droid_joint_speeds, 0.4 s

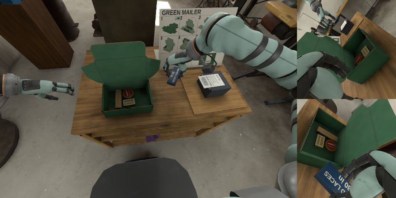R joints 68 69 -40 119 110 -85 24, 492 -162 186, -2 -11 -99, 47 87 -10, 29, tips 13 13 105, 18 55 106, 3 55 105. L joints 23 66 2 116 125 -82 -29, 464 267 152, 21 -16 -96, -17 96 -20, 51, tips 12 -7 104, 18 -71 105, 4 -71 105. Torso joints 145. Base. Head -8 46. Camera 204 -11 535, 48 -10 -87, -13 -99 4

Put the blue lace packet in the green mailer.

[0.19, -0.73, -0.34, -0.43, -0.12, -0.11, -0.42, 0.82, 0.000, 0.000, 0.000, 0.000, 0.000, 0.000, 0.000, 0.000, 0.000, 0.00, 0.00, 0.00, 0.00, 0.00, 0.00, 0.00, 0.36, 0.000, 0.000, 0.000, 0.000, 0.000, 0.000, 0.000, 0.000, 0.000, 0.000, 0.000, 0.000, 0.000, 0.00, 0.00]
